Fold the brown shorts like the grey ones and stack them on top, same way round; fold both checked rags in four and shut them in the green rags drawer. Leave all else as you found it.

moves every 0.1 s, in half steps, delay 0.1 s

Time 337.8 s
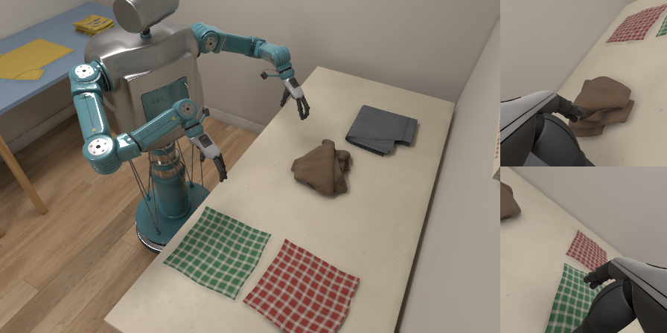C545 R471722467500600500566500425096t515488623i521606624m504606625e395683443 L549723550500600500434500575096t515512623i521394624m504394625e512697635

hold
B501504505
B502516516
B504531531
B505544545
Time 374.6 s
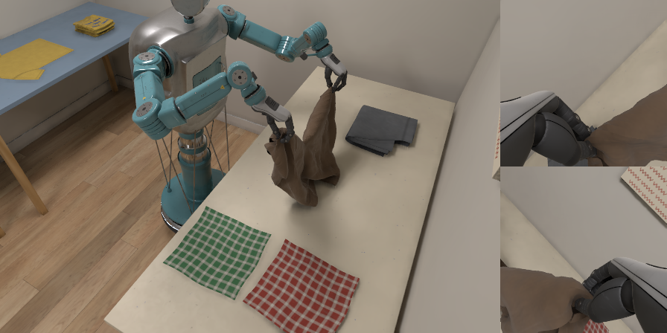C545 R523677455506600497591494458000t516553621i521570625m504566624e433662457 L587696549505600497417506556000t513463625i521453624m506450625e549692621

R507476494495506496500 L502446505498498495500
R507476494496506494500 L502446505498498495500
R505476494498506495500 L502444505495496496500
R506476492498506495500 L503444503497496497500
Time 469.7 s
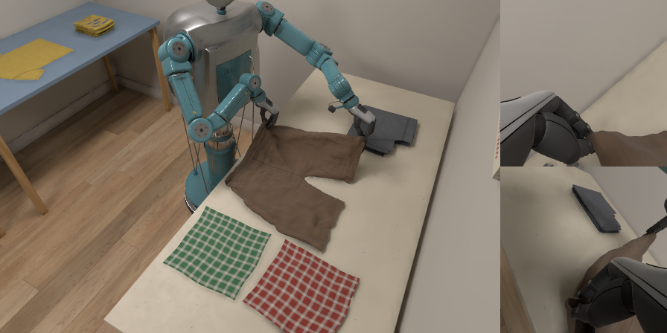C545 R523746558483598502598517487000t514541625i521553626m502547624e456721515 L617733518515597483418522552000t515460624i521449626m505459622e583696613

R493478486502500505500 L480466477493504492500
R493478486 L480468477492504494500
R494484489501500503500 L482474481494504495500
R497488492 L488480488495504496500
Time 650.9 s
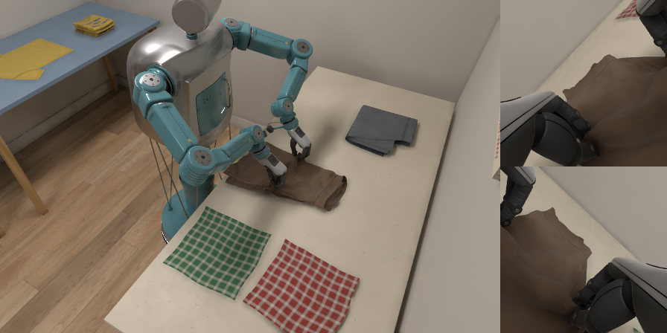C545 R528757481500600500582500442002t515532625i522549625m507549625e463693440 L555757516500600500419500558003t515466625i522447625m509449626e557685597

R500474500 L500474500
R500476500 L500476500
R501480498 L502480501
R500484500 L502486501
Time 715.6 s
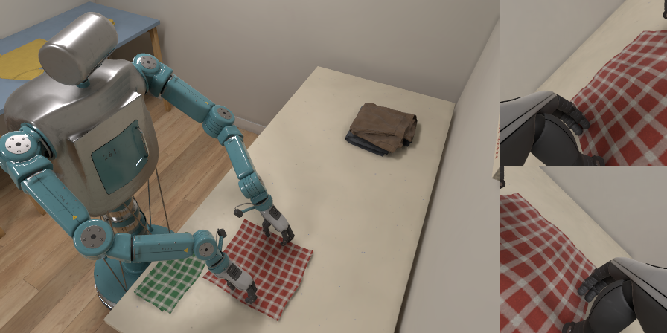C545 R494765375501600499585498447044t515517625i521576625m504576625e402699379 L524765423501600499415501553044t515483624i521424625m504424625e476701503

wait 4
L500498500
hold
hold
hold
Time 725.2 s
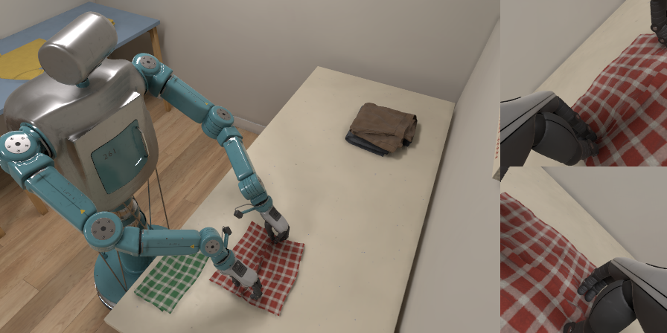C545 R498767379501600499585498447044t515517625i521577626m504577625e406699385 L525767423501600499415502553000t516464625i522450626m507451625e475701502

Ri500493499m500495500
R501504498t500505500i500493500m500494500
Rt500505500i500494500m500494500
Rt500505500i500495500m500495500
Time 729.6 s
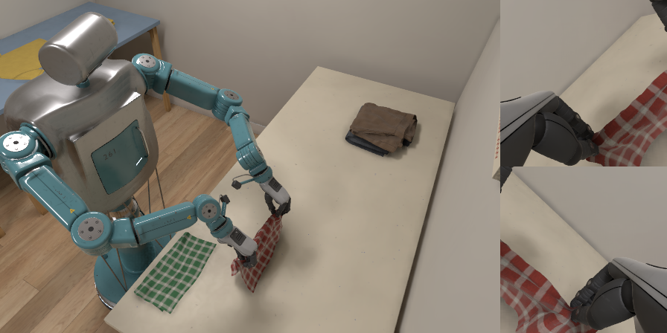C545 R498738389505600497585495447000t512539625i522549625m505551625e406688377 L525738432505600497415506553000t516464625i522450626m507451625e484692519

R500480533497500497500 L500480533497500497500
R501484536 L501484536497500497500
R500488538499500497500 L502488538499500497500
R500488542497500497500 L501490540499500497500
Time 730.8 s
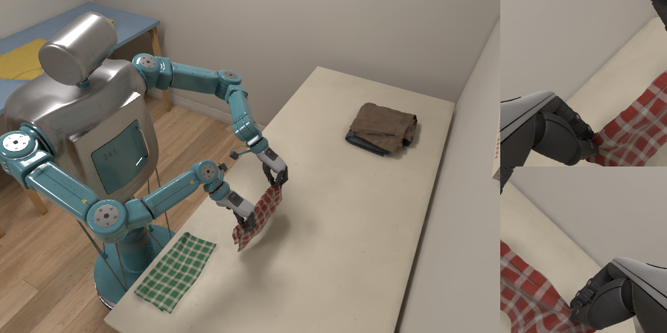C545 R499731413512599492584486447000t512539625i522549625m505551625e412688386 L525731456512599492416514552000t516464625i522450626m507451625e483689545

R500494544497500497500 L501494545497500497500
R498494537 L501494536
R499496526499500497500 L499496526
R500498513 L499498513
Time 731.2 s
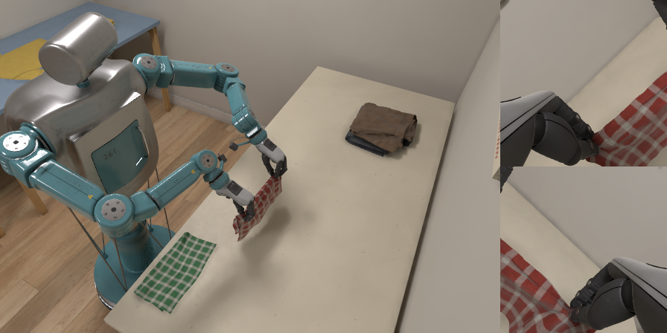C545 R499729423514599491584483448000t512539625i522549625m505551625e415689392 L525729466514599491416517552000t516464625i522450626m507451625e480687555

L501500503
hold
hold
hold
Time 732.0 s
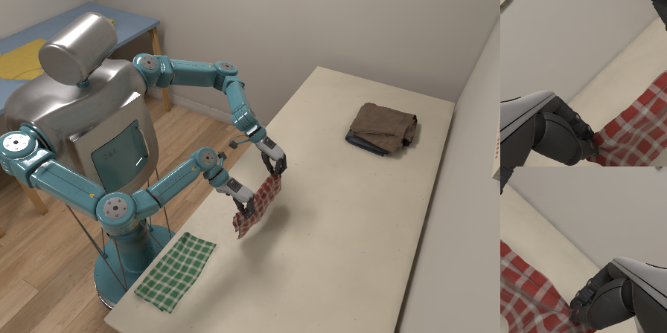C545 R499729424515598491583483448000t512539625i522549625m505551625e416689392 L526729467515598490417518552000t516464625i522450626m507451625e480687556

hold
hold
hold
hold
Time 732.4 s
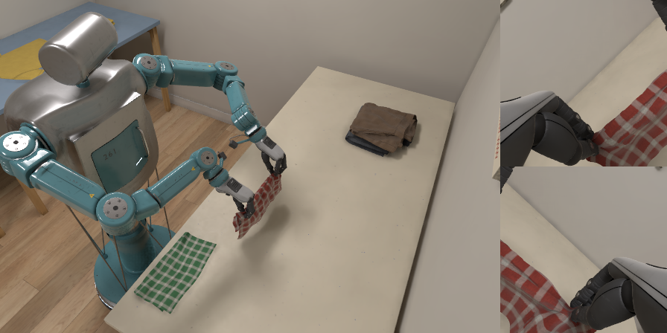C545 R499729424515598491583483448000t512539625i522549625m505551625e416689392 L525729467515598491417517552000t516464625i522450626m507451625e480687556

hold
hold
hold
hold
R503506497498500499500 L503506497
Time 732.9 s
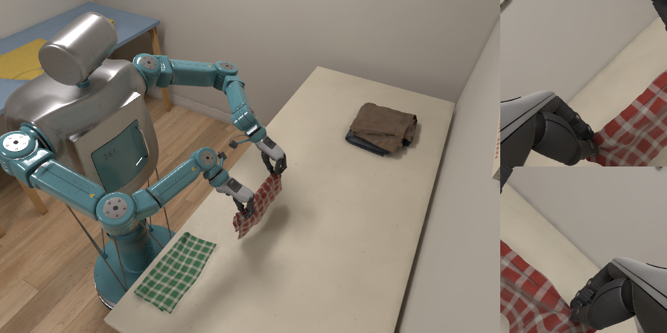C545 R499729424515598491583483448000t512539625i522549625m505551625e416689392 L525729467515598491417517552000t516464625i522450626m507451625e480687556

R509514495497500497500 L509514495499500497500
R515524491497500497500 L515524491498500495500
R516530490496500494500e500506504 L516530490496500494500
R512530492496500494500 L512532492494500493500
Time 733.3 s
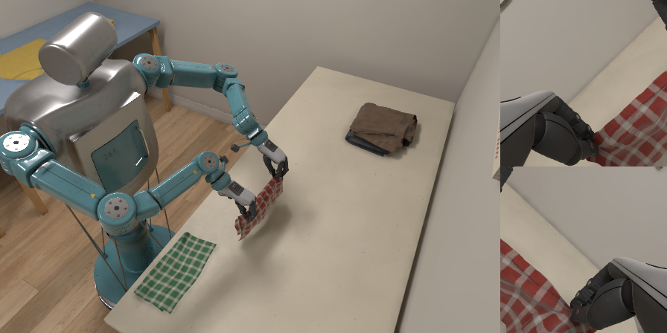C545 R501734422517598489583479448000t512539625i522549625m505551625e416690393 L528734465517598489417520552000t516464625i522450626m507451625e480689554

R507528494496500494500 L507530494494500493500
R497530501495500491500 L497528501494500493500
R490528507494500489500 L490528507495500491500
R482526511493500490500 L482526511494500489500e486510520
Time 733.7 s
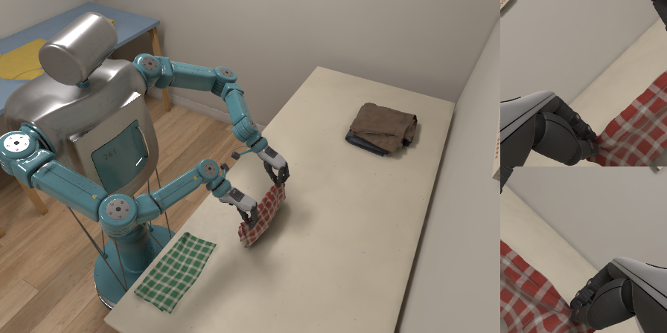C545 R502740422524596485581472449000t512539625i522549625m505551625e414694394 L528740465523596486418527551000t516464625i522450626m507451625e478693555

R477526516493500490500 L478524514492500488500
R475526517493500490500 L475526517492500490500
R473526516494500489500 L473526516493500490500
R474526514492500488500 L472526518494500489500
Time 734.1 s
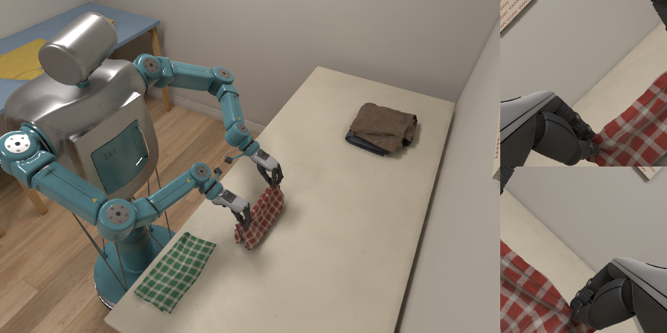C545 R497744425530594481579465450000t512539625i522549625m505551625e412697394 L524744468530594481421535549000t516464625i522450626m507451625e475695559

R473528516492500490500 L473528516492500488500
R475526517492500490500 L475528517492500488500
R475526517492500488500 L475528517492500488500
R473528516492500488500e491520509 L475526517492500488500
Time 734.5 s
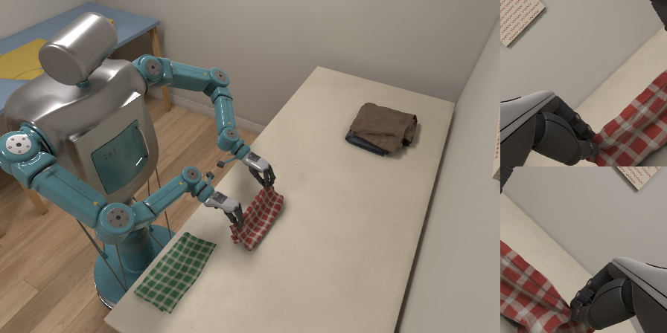C545 R492750428538590476576455453000t512539625i522549625m505551625e410703395 L519750471538589476424545547000t516464625i522450626m507451625e470699564

R475528517492500488500e492518512 L475528517492500488500
R475528517491500487500e491522514 L475528517491500487500
R475528517491500487500e488524516 L473528516491500487500
R473528516491500487500e487524518 L473526516491500485500
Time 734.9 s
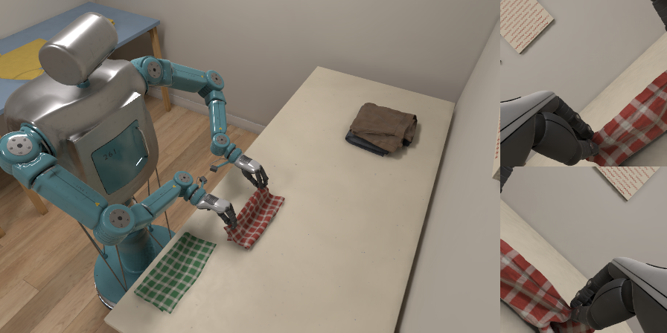C545 R486756432547583471571444456000t512539625i522549625m505551625e407709398 L513756475547583470429556544000t516464625i522450626m507451625e463705568

R475526517491500487500 L475526517491500485500
R475528517491500487500e481532522 L475530517492500488500
R475526515492500488500e475538521 L475528515492500488500
R479522512494500489500e474534519 L479522512494500489500
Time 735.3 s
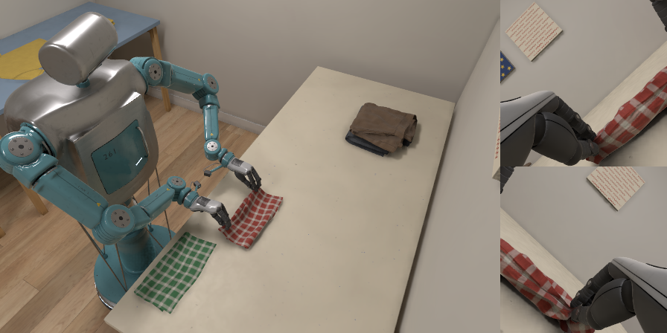C545 R481762435555576466565435460000t512539625i522549625m505551625e403715403 L508762478555576466435565540000t516464625i522450626m507451625e457709570

R485516509495500491500e480524515 L485514509495500491500
R491510505 L493508506
L497504501
R500500500
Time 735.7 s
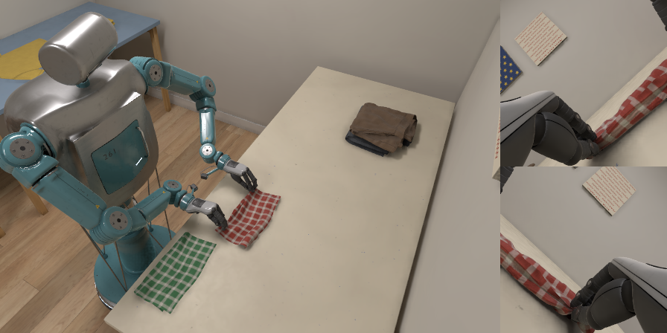C545 R479764436558573464562432462000t512539625i522549625m505551625e400719405 L506764479558573464438568539000t516464625i522450626m507451625e455710570

hold
hold
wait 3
B496500500
B483501500
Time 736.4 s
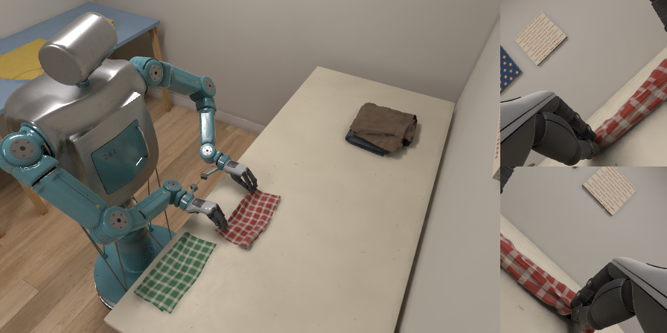C545 R479764436558573464562432461000t512539625i522549625m505551625e400719405 L506764479558573464438568539000t516464625i522450626m507451625e455710570

B467501499
B457500499
B456500500
B465500500
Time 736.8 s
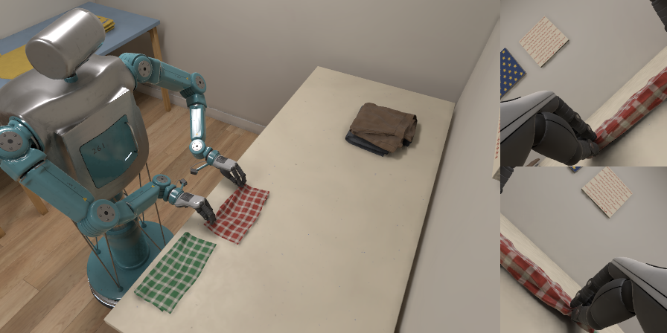C545 R464763445558573464562432461000t512539625i522549625m505551625e386718414 L491763488558573464438568539000t516464625i522450626m507451625e441710579

B481500499
hold
hold
hold
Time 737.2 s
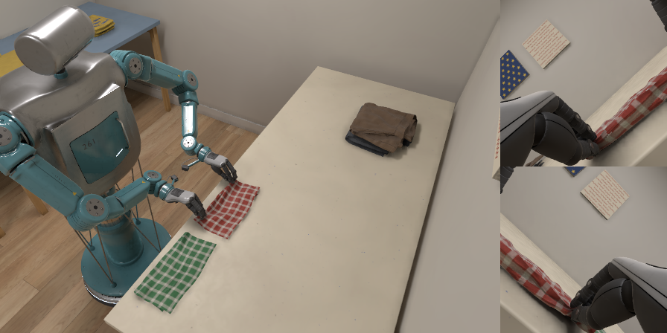C545 R460764448558573464562432461000t512539625i522549625m505551625e381719417 L487764490558573464438568539000t516464625i522450626m507451625e437710581

hold
hold
hold
Rt506533484i497481490 Lt503466484i496522489m498509495
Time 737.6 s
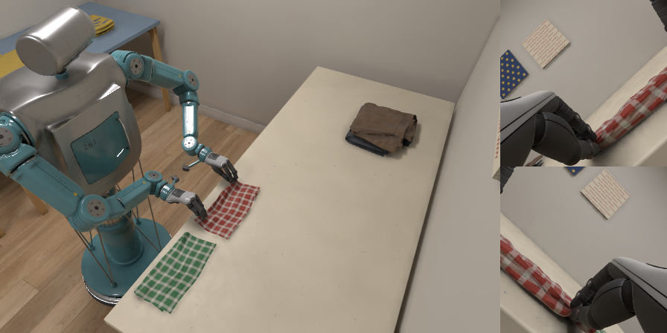C545 R460764448558573464562432461000t512539625i522549625m505551625e381718416 L487764490558573464438568539000t516464625i522450626m507451625e437710581

Rt505521491i498491495m500497497 Lt502477491i498511495m498503497
Rt503501498i499510501m499510499 Lt500497497i499494499m498489500
Rt503487500i500518500m499518501 Lt500511499i500483500m500486500
Rt503483500i499518500m500517500 Lt499513500i499481500m500481501
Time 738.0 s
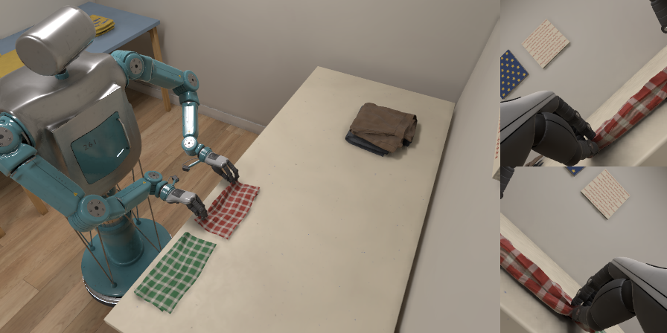C545 R460764448558573464562432461005t514539623i521557626m504560625e381719416 L487764490558573464438568539005t516463623i522445625m504443624e437710581

Ri500513500m500510501 Lt499514501i499484500
Rt500494500i500505500m500503500 Lt500506501i499494500m500493501
Lt500501500
Li500501500
hold
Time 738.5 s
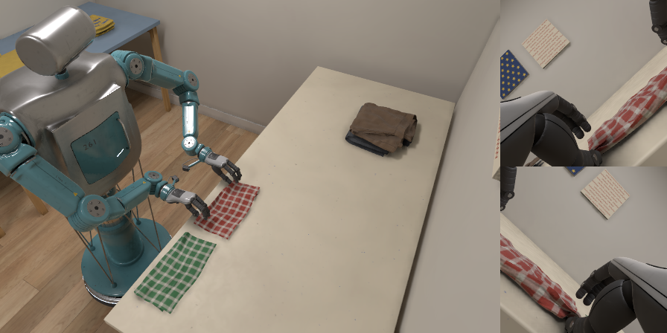C545 R460764448558573464562432461030t515524624i521569625m504569626e381719416 L487764490558573464438568539030t515475624i521430625m504431626e437710581

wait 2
R494498504503500503500 L494500504501500503500
R490498508504500506500 L489498506504500506500
R484496510507500510500 L484496510507500510500
R480494510509500513500 L481492513509498513500
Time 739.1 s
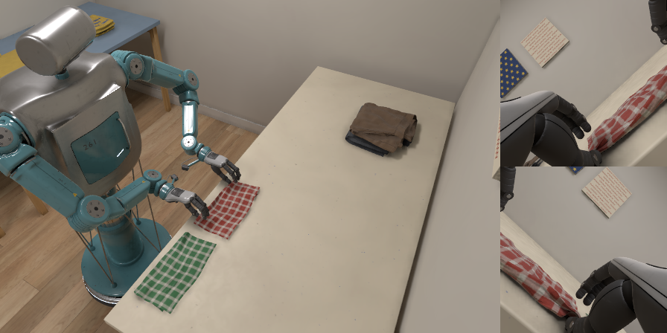C545 R459763449556575465564434460030t515525624i521569625m504569626e381719416 L486764491556575465437566540030t515475624i521431625m504431626e437710582

R482488509509500515500 L483488512509498515500
R487482509509500515500 L487482509509500515500
R492476507509500515500 L493476506510500516500
R495472502510500516500 L497470503510500516500
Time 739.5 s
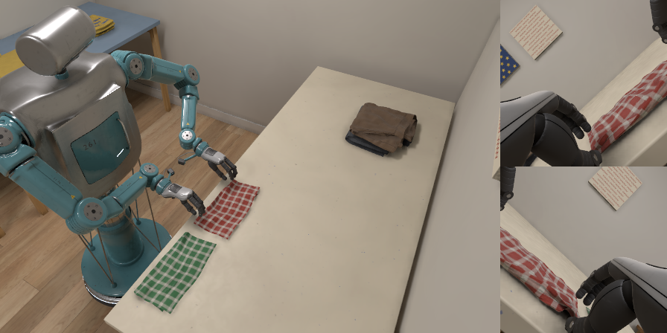C545 R455761451548582470570443456030t515525624i521569625m504569626e381718413 L482761494548582470430557543030t515475624i521431625m504431626e438705585

R497468497510500516500 L500468500510500516500
R501468494510500516500e509480480 L504468500510500516500
R502468492510500516500e512478479 L507468499510500516500
R501468487511500518500 L509468500509500518500
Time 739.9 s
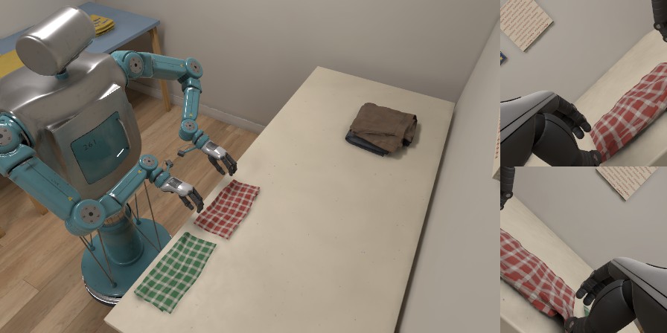C545 R454754451537590477577457452030t515525624i521569625m504569626e382714409 L482754494537590477423543547030t515475624i521431625m504431626e443697587

R500470485511500518500 L511468501511500518500
R502468486511500518500 L511468501511500518500
R502470486511500518500 L511470501511500518500
R502470486510500516500 L511472501511500518500
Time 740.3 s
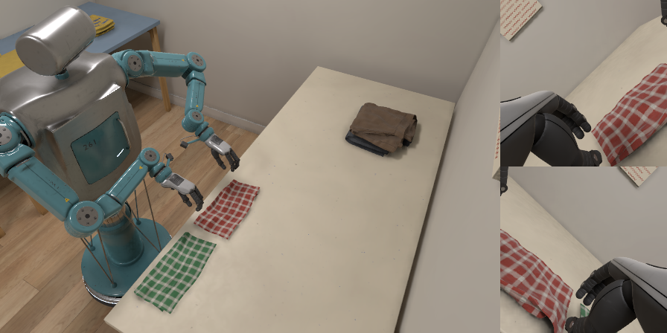C545 R454749448526595484581470450030t515525624i521569625m504569626e383711405 L483749495526595484419531550030t515475624i521431625m504431626e446693586

R501476487509500513500 L509476500509500515500
R500484491506500511500 L504482500506500511500
R500492496 L502492501504500506500
hold
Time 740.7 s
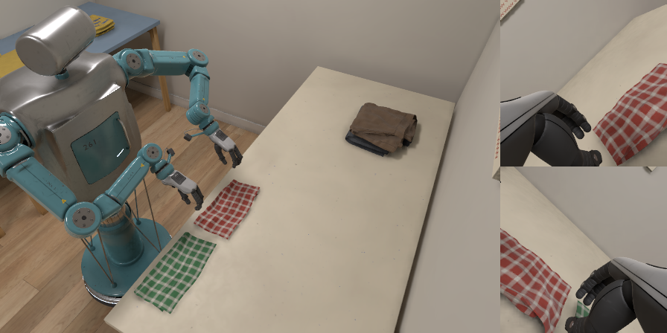C545 R453744446515598491584482448030t515525624i521569625m504569626e384709403 L484743495515598491416518552030t515475624i521431625m504431626e449689585

hold
B500501500
B500508500
B498522500
B497537499
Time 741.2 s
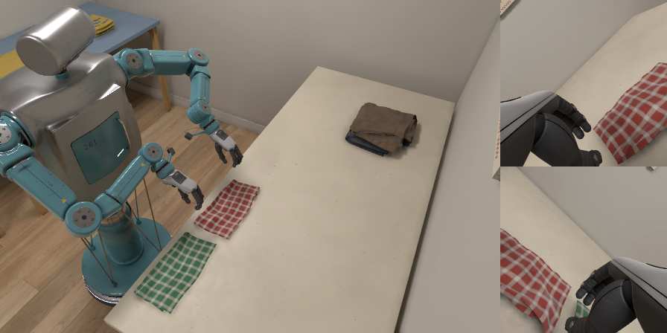C545 R454743447515598491584482448030t515525624i521569625m504569626e385709404 L485743496515599491416517552030t515475624i521431625m504431626e450689586

B496548499
B495554499
R500500500 B495555499
B495551499
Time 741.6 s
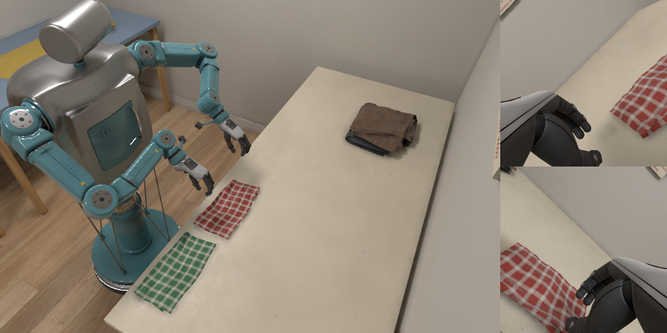C545 R464744467515598491584482448030t515525624i521569625m504569626e396709427 L495744516515599491417517552030t515475624i521431625m504431626e462689609

B496542499
B498529499
B499513500
hold
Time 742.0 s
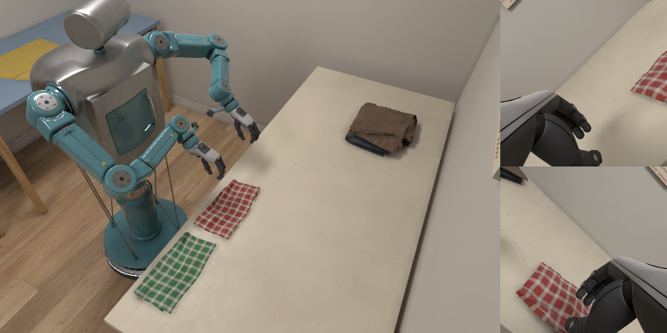C545 R472743482515598490583482448030t515525624i521569625m504569626e402709439 L503744531514598491417517552030t515475624i521431625m504431626e468689620

hold
hold
hold
L502500501
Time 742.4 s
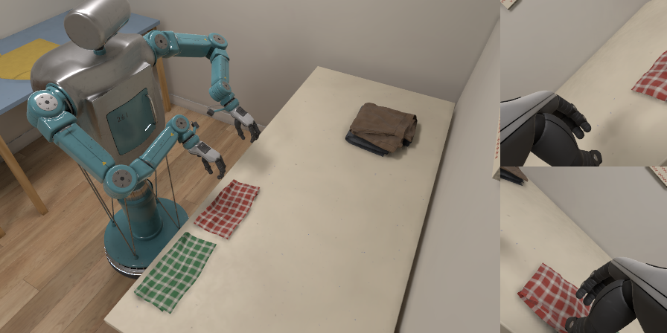C545 R472743482515598490583482448030t515525624i521569625m504569626e402709439 L503744531515599491417517552030t515475624i521431625m504431626e468689621

hold
hold
hold
R487502490499500497500t500498500i500502500m500502500
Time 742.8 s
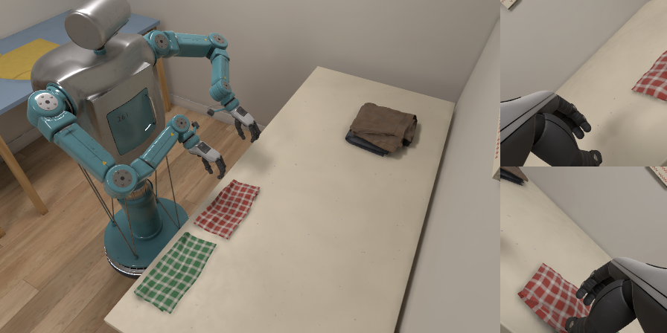C545 R472743482515598490583482448030t515525624i521569625m504569626e402709439 L503744531515599491417517552030t515475624i521431625m504431626e468689621

R472504478497500497500
R455506464496500494500t500498500i500502500
R446508455494500493500
R439510450495500491500e444504445
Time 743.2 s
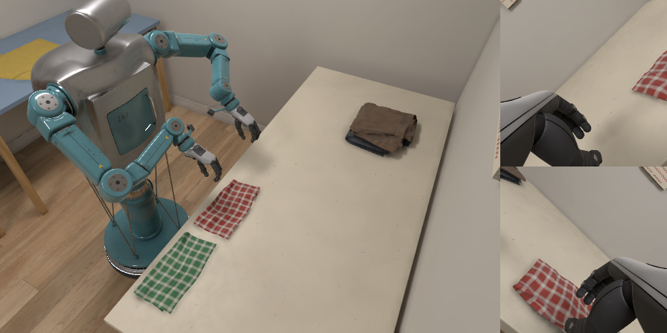C545 R466744478518598489583479448033t515523624i521571625m504571626e397710434 L503744531515599491417517552030t515475624i521431625m504431626e468689621

R439510450495500491500e441498446
R439512450493500490500e439500452
R440516454493500492500e436500457
R441522457494500493500e434500461
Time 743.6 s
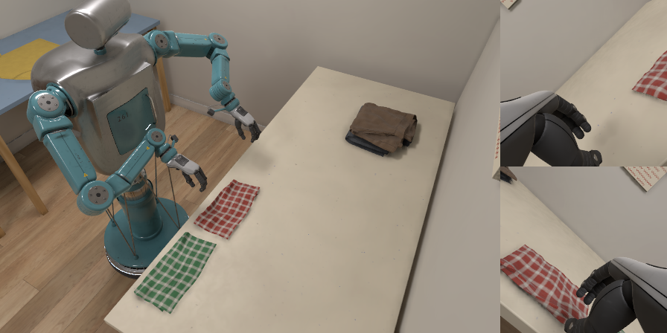C545 R454746467524596485581471449034t515523624i521571625m504571626e385710423 L503744531515599491417517552030t515475624i521431625m504431626e468689621

R441524457495500491500e431496464
R441526457493502490500e429496467
R440526459493500490500e429494472
R441528460491500487500e429494476
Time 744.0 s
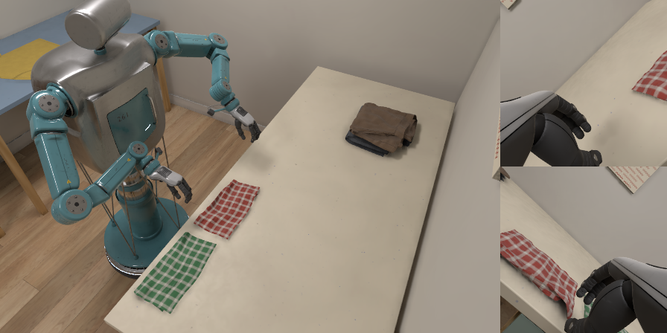C545 R440751456532593480579463451034t515523624i521571625m504571626e366709413 L503743531515599491417517552030t515475624i521431625m504431626e468689621

R445530461490500484500e432494484
R448534465490500484500e438496491
R452538467490500484500e445498495
R452540467488500483500e450498499
